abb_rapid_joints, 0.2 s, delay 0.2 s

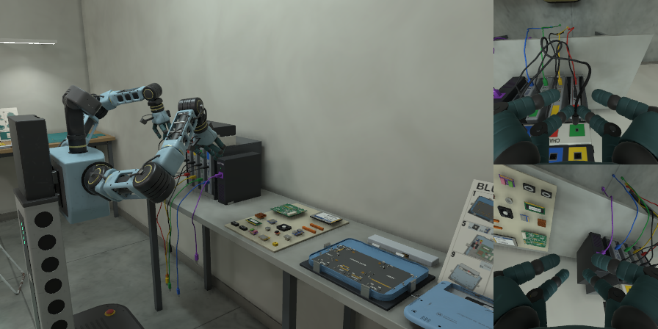R joints 139 80 -96 110 107 -96 -75, 434 -336 1016, 49 18 -85, -34 94 0, 36, tips 19 -26 111, 19 26 111, -19 18 131, -19 -18 131. L joints 145 26 -110 88 126 -91 -36, 459 92 1022, 25 1 -97, 4 100 2, 37, tips 19 27 111, 19 -26 111, -19 -9 129, -19 9 129. Torso joints 473. Base. Camera -317 -1495 1324, 60 77 -24, 79 -62 -1
T_ROB_R: MoveAbsJ [139.5,80.4,-96.1,110.3,106.6,-95.6,-75.4], vmax, fine, tool0;
T_ROB_R: g_MoveTo 36.4;
T_ROB_R: Set_thumb [18.6,-26.2,110.6];
T_ROB_R: Set_index [18.6,26.4,110.7];
T_ROB_R: Set_middle [-18.6,18.2,131.2];
T_ROB_R: Set_ring [-18.6,-18.0,130.8];
T_ROB_L: MoveAbsJ [145.2,25.6,-110.3,88.2,125.6,-91.5,-36.2], vmax, fine, tool0;
T_ROB_L: g_MoveTo 36.7;
T_ROB_L: Set_thumb [18.6,26.6,111.1];
T_ROB_L: Set_index [18.6,-26.3,110.9];
T_ROB_L: Set_middle [-18.6,-8.7,129.0];
T_ROB_L: Set_ring [-18.6,8.7,128.8];
Set_torso [472.6];
Set_base [0.0,0.0,0.0];

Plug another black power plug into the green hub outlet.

T_ROB_R: MoveAbsJ [139.5,80.4,-96.1,110.4,106.7,-95.7,-75.3], vmax, fine, tool0;
T_ROB_R: g_MoveTo 36.5;
T_ROB_R: Set_thumb [18.5,-26.3,110.6];
T_ROB_R: Set_index [18.6,26.6,110.8];
T_ROB_R: Set_middle [-18.6,18.6,130.6];
T_ROB_R: Set_ring [-18.6,-18.6,130.5];
T_ROB_L: MoveAbsJ [142.1,24.3,-111.1,85.1,123.0,-89.2,-36.4], vmax, fine, tool0;
T_ROB_L: g_MoveTo 37.1;
T_ROB_L: Set_thumb [18.6,26.7,111.2];
T_ROB_L: Set_index [18.6,-26.8,111.4];
T_ROB_L: Set_middle [-18.6,10.4,118.9];
T_ROB_L: Set_ring [-18.6,-9.8,118.3];
Set_base [0.1,0.0,0.0];
